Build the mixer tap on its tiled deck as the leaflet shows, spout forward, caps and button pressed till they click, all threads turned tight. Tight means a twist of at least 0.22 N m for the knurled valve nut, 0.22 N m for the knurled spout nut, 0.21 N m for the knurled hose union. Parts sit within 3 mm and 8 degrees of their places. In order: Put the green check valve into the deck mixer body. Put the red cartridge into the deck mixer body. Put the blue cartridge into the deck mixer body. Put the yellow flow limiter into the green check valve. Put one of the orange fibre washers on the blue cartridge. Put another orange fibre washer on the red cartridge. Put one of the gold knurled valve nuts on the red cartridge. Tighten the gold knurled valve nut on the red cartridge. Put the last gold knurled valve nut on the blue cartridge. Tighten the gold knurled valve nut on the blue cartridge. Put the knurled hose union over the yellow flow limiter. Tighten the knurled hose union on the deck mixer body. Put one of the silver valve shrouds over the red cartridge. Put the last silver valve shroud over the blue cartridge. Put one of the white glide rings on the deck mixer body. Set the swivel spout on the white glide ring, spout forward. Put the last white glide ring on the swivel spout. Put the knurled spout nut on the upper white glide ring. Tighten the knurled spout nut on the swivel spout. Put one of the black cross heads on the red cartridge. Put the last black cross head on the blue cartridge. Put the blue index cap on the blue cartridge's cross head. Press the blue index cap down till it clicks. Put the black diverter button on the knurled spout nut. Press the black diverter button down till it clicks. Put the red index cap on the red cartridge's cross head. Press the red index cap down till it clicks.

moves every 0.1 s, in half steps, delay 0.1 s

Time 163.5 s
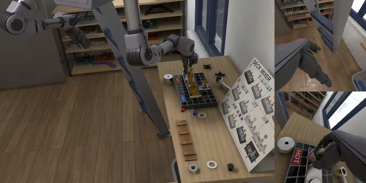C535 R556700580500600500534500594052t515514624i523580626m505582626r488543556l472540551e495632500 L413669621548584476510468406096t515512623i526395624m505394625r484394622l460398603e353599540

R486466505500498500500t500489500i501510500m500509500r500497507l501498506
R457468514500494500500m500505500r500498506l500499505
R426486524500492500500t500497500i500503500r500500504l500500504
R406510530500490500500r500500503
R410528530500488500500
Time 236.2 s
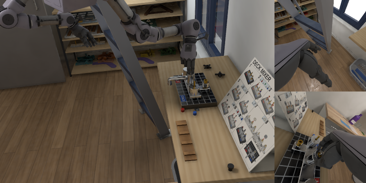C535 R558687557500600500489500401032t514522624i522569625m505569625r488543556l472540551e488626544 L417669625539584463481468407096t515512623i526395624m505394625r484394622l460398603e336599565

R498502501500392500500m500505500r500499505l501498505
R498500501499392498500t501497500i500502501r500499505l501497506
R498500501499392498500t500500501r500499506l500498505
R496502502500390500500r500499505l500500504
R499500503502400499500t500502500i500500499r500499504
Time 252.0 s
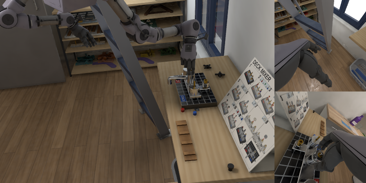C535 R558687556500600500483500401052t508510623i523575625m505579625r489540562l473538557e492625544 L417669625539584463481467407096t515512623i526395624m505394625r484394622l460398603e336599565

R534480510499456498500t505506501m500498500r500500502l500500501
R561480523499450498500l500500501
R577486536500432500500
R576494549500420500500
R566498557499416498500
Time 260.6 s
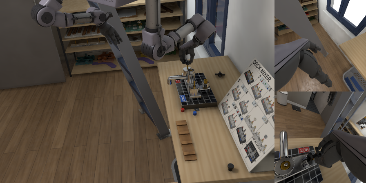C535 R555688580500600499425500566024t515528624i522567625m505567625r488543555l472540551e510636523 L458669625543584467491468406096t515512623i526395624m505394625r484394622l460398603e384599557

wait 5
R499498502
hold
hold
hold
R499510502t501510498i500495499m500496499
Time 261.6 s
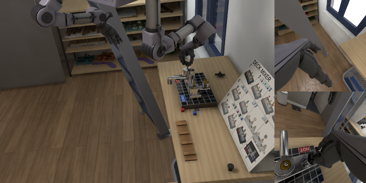C535 R555689580500600499425501566024t515528624i522566625m505567625r488543555l472540551e510636523 L458669625543584467491467406096t515512623i526395624m505394625r484394622l460398603e384599558

R499518502t500501500i500500501m500499500
R498524501t500499500i500501500m500501500
R500524500
R500520500i500501500m500502500
R501512502t500500499i500502500m500502500
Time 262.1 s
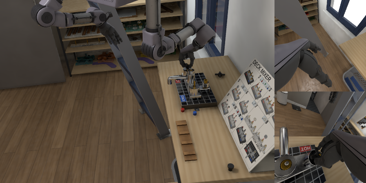C535 R555693580500600500425500566028t515525624i522567625m505567625r488543555l472540551e511636523 L458669625543584467491468406096t515512623i526395624m505394625r484394622l460398603e384599558

R500506500t500496500i501506500m500506500r500500501
R500500500t500491500i501509500m500509500r500498505l500499504
R502480501500506500500t500487500i501511500m500510500r500497506
R511462503500514500500t500491500m500507500r500497507l500499505
R542466509500536500500t500496500r500499506l500499504
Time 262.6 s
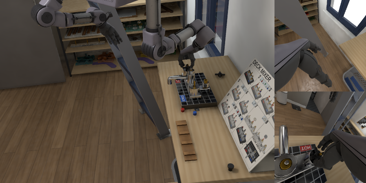C535 R555693581500600500426500567044t515517624i523576626m505576625r488541559l473539554e511636523 L458669625543584467491468406096t515512623i526395624m505394625r484394622l460398603e384599558

R571484517500558500500l500499504
R588502523502574499500
R586520523502580499500r500500501
R578530519500582500500
R574532520499582498500
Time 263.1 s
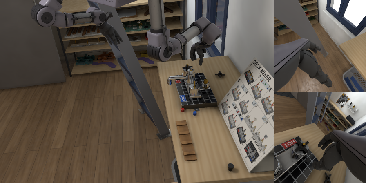C535 R574691586499600500475500597052t515513624i524580625m505580625r489540566l473538559e518636518 L458669625543584467491468406096t515512623i526395624m505394625r484394622l460398603e384598558

R573536521501582498500
R570538519501580498500
R570542517499580498500
R570546519499582496500
R568550520499576496500
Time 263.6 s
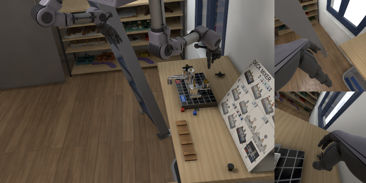C535 R593701591499600500547501588052t515513624i524580625m505580625r489540566l473538559e519636527 L458669625543584467491468406096t515512623i526395624m505394625r484394622l460398603e384599557

R564552519499568498500
R550548515499550498500
R532540510499534496500
R512526505499518496500
R501510502499506498500
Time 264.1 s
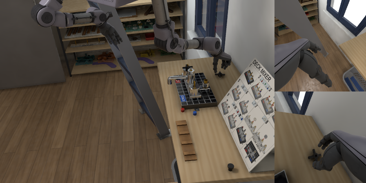C535 R606712595499600500582501558052t515513624i524580625m505580625r489540566l473538559e526634537 L458669625543584467491468406096t515512623i526395624m505394625r484394622l460398603e384599557

R500502500
hold
R500504500500500500500t500502500i500498500m500499500
R502518499500502500500t500505500i500495500m500495500
R504532499500504500500t500509500i499491500m500492500
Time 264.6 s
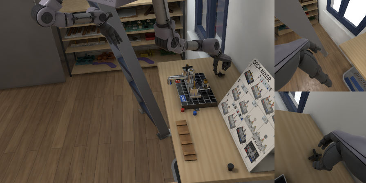C535 R606715595500600500583500555049t515515624i523579625m505579625r489540566l473538559e527633538 L458669625543584467491468406096t515512623i526395624m505394625r484394622l460398603e384599558

R502530499t500511500i499490500m500489500
R500518500t500511500i499489500m500489500
R500508500t500510500i499494500m500490500
Rt500504500i499494500m500495500
Ri500497499m500499499
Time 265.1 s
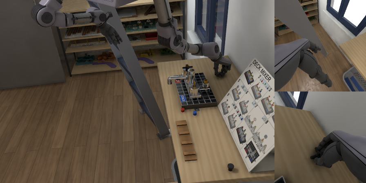C535 R607719595500600500584500554026t515525625i522567626m505566626r489540566l473538559e530632540 L458669625543584467491468406096t515512623i526395624m505394625r484394622l460398603e384598557

Rt501511497i500494498m500496498r500501498l500500498
Rt502519494i499491497m500493496r500500497
R498500499t502520493i499490497m500491496l500500497
R494482493t502521494i499488497m500489497r500500497
R487462485t502520494r500500497l500500498
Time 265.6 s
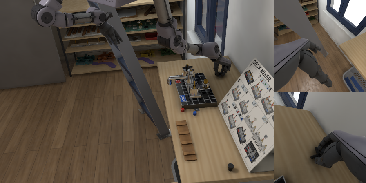C535 R606719595500600500584500554024t515527624i522566625m505566625r489540563l473538557e530632540 L458669625543584467491468406096t515512623i526395624m505394625r484394622l460398603e384599558

R471452465500496500500l500500498
R453448447500494500500m500490496r500500497l500500498
R443448431500492500500
R440450428500490500500r500501497l500501498
R440454428500488500500
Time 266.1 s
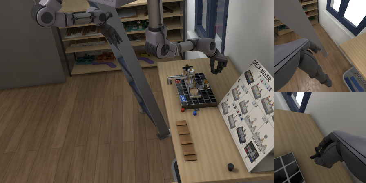C535 R595705580500600500581500559023t515527624i522565625m505565625r489540558l473538554e511636522 L458669625543584467491467406096t515512623i526395624m505394625r484394622l460398603e384599558

R437456426500488500500
R437458426501490502500r500501499l500501498
R437460426499490502500
R439460426498488501500
R437462425500488500500r500501499l500501499
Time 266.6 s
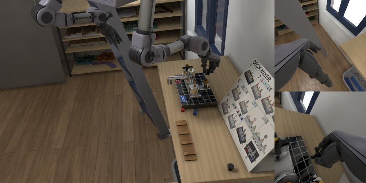C535 R579693561501600500574500567023t515527624i522565625m505565625r488542557l472539551e495631500 L458669626543584467491467406096t515512623i526395624m505394625r484394622l460398603e384599558

R437466425501490502500
R436466423501490502500
R440472428500490500500
R443478433500492500500
R453490447
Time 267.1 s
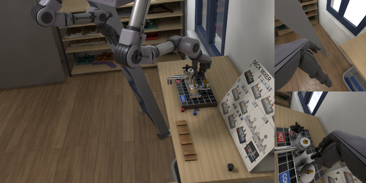C535 R563685541501600500568500573023t515527624i522565625m505565625r488543556l472540551e484618477 L458669625543584467491467406096t515512623i526395624m505394625r484394622l460398603e384599558

R468502461501496502500
R484506482
hold
R500500500
hold
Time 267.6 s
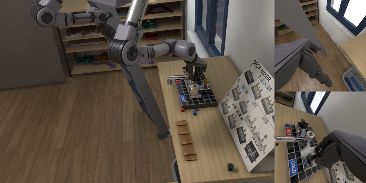C535 R559685536500600500567500574023t515527624i522565625m505565625r488543556l472540551e482613471 L458669625543584467491468406096t515512623i526395624m505394625r484394622l460398603e384599558

hold
hold
hold
R502502499
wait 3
R500502500
R500506500
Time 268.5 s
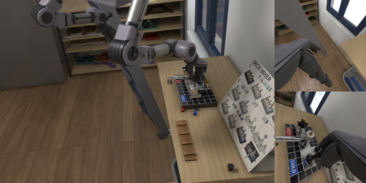C535 R559686536500600500567500574023t515527624i522565625m505565625r488543556l472540551e482613470 L458669625543584467491468406096t515512623i526395624m505394625r484394622l460398603e384599558

R500512500
R500516500
hold
R500504500
hold
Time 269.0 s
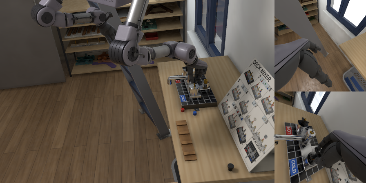C535 R559688536500600500567500574023t515527624i522565625m505565625r488543556l472540551e483614471 L458669625543584467491468406096t515512623i526395624m505394625r484394622l460398603e384599558

hold
R500510500t502510498i500495499m500495498
R500518500t499500500i500499500m500499500
R500524500t500499500i500501500m500501500
R500522500
R500518500t500500499i500501500m500501500
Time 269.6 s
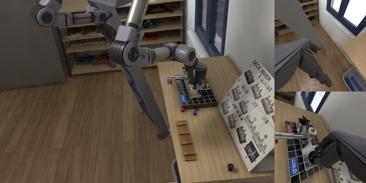C535 R559692536500600500567500574026t514525624i522566626m505566626r488543556l472540551e483615473 L458669625543584467491468406096t515512623i526395624m505394625r484394622l460398603e384599558

R500514500i500501500m500501500
Rt500496500i501505500m500506500
R500498500500502500500t501492500i501510499m500511499r500498505l500499504
R503480495500506500500t501492500m500509499r500499505l501497505
R508466485500510500500t501496501i500504500m500504500r500499505l501498506
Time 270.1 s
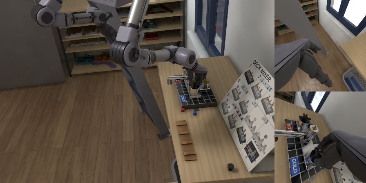C535 R559694536500600500567500574035t514521624i523571625m505572626r488542557l472540551e483616474 L458669625543584467491468406096t515512623i526395624m505394625r484394622l460398603e384599557

R521472465499520498500t500500501r500499506l500499505
R529492448500530500500m500499500l500500504
R530512446500536500500m500499500r500499504
R529524450500538500500
R525536457500538500500
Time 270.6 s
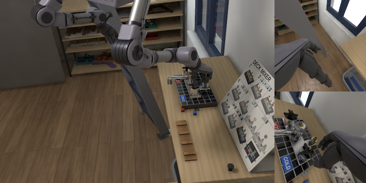C535 R565690526500600500581500558043t515518625i523576625m505576625r489540565l473538559e487611465 L458669625543584467491467406096t515512623i526395624m505394625r484394622l460398603e384598558

R524544462499536498500
R515548473498530499500
R508548485500524500500
R503530495500514500500
hold
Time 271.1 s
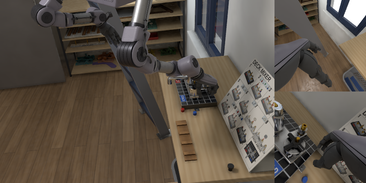C535 R570703518500600500595500531043t515518625i523575625m505575625r489540566l473538559e490615468 L458669626543584467491468406096t515512623i526395624m505394625r484394622l460398603e384599557

hold
R500500500
R497502497500502500500
R482510487500514500500
R460520476500530500500
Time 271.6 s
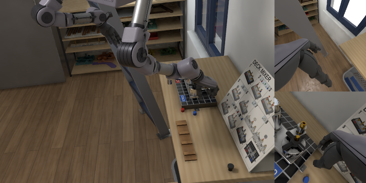C535 R570703517500600500596500529043t515518625i523575625m505575625r489540566l473538559e490615468 L458669625543584467491468406096t515512623i526395624m505394625r484394622l460398603e384599558

R439530468500552500500
R433536463500564500500
R448540471500556500500
R470542482500540500500
R490526495500520500500
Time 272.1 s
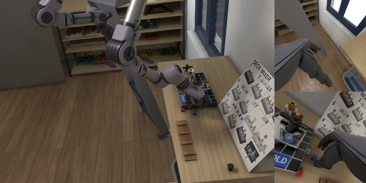C535 R556712509500600500599500485043t515518625i523575625m505575625r489540566l473538559e479614475 L458669625543584467491468406096t515512623i526395624m505394625r484394622l460398603e384599557

hold
hold
hold
R500516500t500503500i500498500m500498500
R499532498t500506500i500495500m500495500
R500530500m500495500
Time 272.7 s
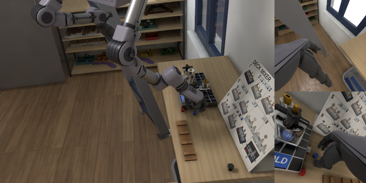C535 R555716509500600500598500479040t515519625i523575625m505575625r489540566l473538559e480617478 L458669625543584467491468406096t515512623i526395624m505394625r484394622l460398603e384599557

R502518499t500506500i499495500m500495500
R500508500t500505500i499495500m500495500
Rt500506500i499495500m500495500
Rt500506500i499494500m500495500
Rt500506500i499494500m500495500
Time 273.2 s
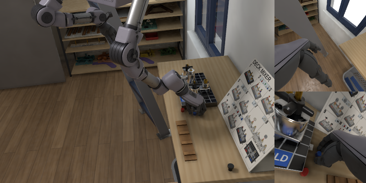C535 R555720509500600500598500479025t515527625i522567626m505567625r489540566l473538559e482618479 L458669625543584467491468406096t515512623i526395624m505394625r484394622l460398603e384599557

Rt500506500i499494500m500495500
Rt500506500i499494500m500495500
Rt500506500i499494500m500495500
R500498500t500501499i500499499m500495500
R500480500500496500500m500495500
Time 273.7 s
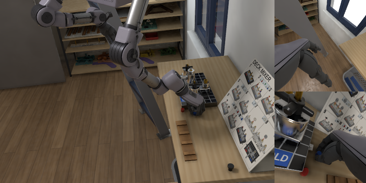C535 R555720509500600500598500479012t515533626i522560627m505559626r489540566l473538559e481618479 L458669625543584467491468406096t515512623i526395624m505394625r484394622l460398603e384599558

R501458502500488500500t501509497i499494498m500498498
R500434508500472500500t501517495i499491498m500497497r500500498l500500498
R503418518500454500500t501518495i499490498m500496497r500500497
R504408530500438500500l500500497
R506412542500430500500t502516495i499489496m500493497r500500497
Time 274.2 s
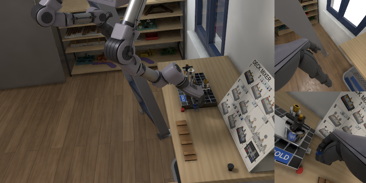C535 R555707511500600500600500499009t514535624i522560626m505559625r489540564l473538558e478611472 L458669626543584467491467406096t515512623i526395624m505394625r484394622l460398603e384599558

R508418556500426500500t503517495i499488496m500492497r500500497l500500498
R510428564500428500500t503519493i499487495m500491496l500500498
R510444570500434500500i499488496r500500497l500500498
R508462571500444500500l500501498
R504488559500460500500r500501497l500501498
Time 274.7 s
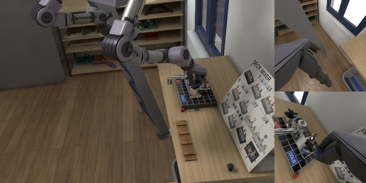C535 R557686527500600500579500562008t515535625i522560626m505558625r489540559l473538554e479608467 L458669625543584467491467406096t515512623i526395624m505394625r484394622l460398603e384599557

R503508541500474500500
R502512520501486502500r500501498l500501498
hold
hold
Rr500502499l500501499
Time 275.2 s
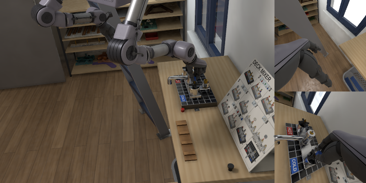C535 R558686535500600500567500574008t515536625i522560626m505558625r488541557l472539552e481612470 L458669625543584467491468406096t515512623i526395624m505394625r484394622l460398603e384599557

hold
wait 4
R502504499
R504508499
R502514499
R500516500
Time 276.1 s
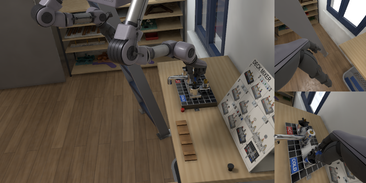C535 R558687534500600500567500574008t515536625i522560626m505558625r488543556l472540551e482612470 L458669625543584467491468406096t515512623i526395624m505394625r484394622l460398603e384599558

R500514500
hold
hold
hold
R500502500t501509497i499493498m500496498
R500506500t499500500i500499500m500499500
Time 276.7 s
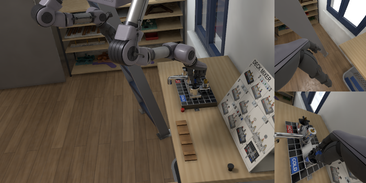C535 R558689534500600500567500574008t515536625i522560626m505558625r488543556l472540551e482613471 L458669626543584467491468406096t515512623i526395624m505394625r484394622l460398603e384599558

R499506498t500499500i500501500m500501500
R499504498
Rt500500499i500501500m500501500
Ri500501500m500501500
Rt500495500i500505500m500505500
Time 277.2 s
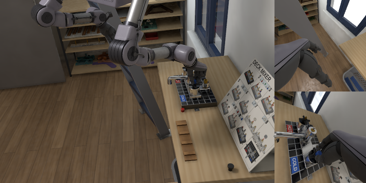C535 R558690534500600500567500574012t515533625i522562627m505560625r488543556l472540551e482613471 L458669625543584467491468406096t515512623i526395624m505394625r484394622l460398603e384599558

R500498500t500491500i501508499m500510500r500498505l500499504
R502484501m500510500r500499505l501497505
R506470505t500495500i500503499m500505500r500499505l501498506
R518474518t500499500r500499505l500499505
R525490528m500499500r500499505
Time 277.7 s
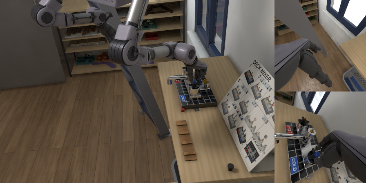C535 R559687535500600500567500574030t515525624i522570626m505570625r488542560l473538556e483613470 L458669625543584467491468406096t515512623i526395624m505394625r484394622l460398603e384599558

R521502523i500499500m500499500r500499504l500500502
R506510507
R499518498
R500524500
R498534499
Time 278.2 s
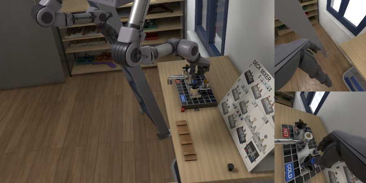C535 R562687539500600500567500574028t515526624i522568625m505569625r489540565l473538559e485616473 L458669625543584467491467406096t515512623i526395624m505394625r484394622l460398603e384598557

R495538497
R493540496
hold
Rt498502501
R497500503500500500500t498499502i500502500m500502500
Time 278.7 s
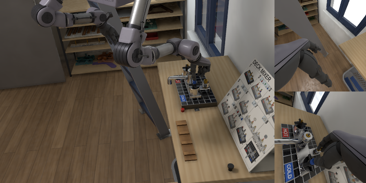C535 R563687539498600499567502574029t516524623i522568625m505569625r489540565l473538559e486617474 L458669625543584467491467406096t515512623i526395624m505394625r484394622l460398603e384599558

hold
L498498501
Rt500499500
Rt500500499
R497502497503500497500t500498499i500502500m500502500
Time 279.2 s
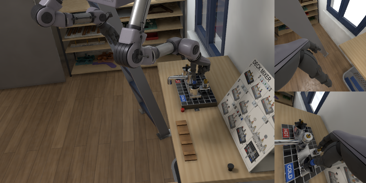C535 R563687540498600498567503574032t515523625i523570625m505570625r489540566l473538559e486618475 L458669625543584467491468406096t515512623i526395624m505394625r484394622l460398603e384599558

R496496493505500494500t500494499i500505500m500505500
R495490483503502495500t500492500i501506500m500506500
R500482471501508496500t500494500m500504500
R503486447501520498500t500498500
R506498419500530500500
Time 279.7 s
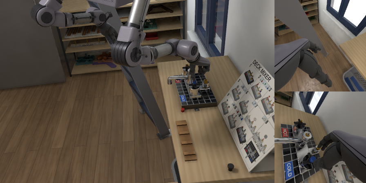C535 R562685536501600500569499572044t515517624i523576625m505576625r489540566l473538559e485614470 L458669626543584467491468406096t515512623i526395624m505394625r484394622l460398603e384598558

R508510398500540500500
R511514395500546500500t500501500
R508518398500550500500
R508520396499554498500
R509522393499558498500
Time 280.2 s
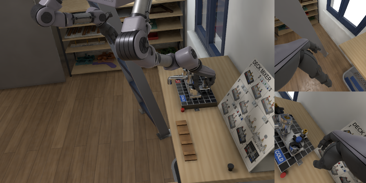C535 R565687512501600500590499543044t515517624i523577625m505576625r489540566l473538559e493598451 L458669625543584467491467406096t515512623i526395624m505394625r484394622l460398603e383598558

R509520395502560499500
R511522395502564499500
R511522395500564500500
R509524395498566501500
R509524395498564501500
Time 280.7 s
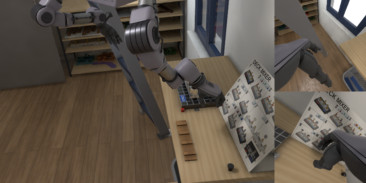C535 R568692483501600500599499490044t515517624i523577625m505576625r489540566l473538559e502589443 L458669625543584467491467406096t515512623i526395624m505394625r484394622l460398603e384598558

R510526397499564498500
R511526393499564498500
R509526395500562500500
R508528396498560501500
R508528398498556501500
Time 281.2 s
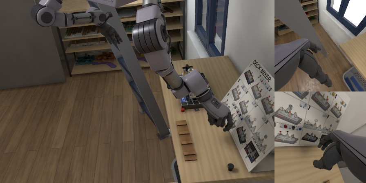C535 R571699455501600500578499437044t515517624i523577625m505576625r489540566l473538559e508589442 L458669625543584467491467406096t515512623i526395624m505394625r484394622l460398603e384598558

R508532398500554500500
R511532399501550502500
R508534406501544502500
R507532423498534501500
R503532445498524501500
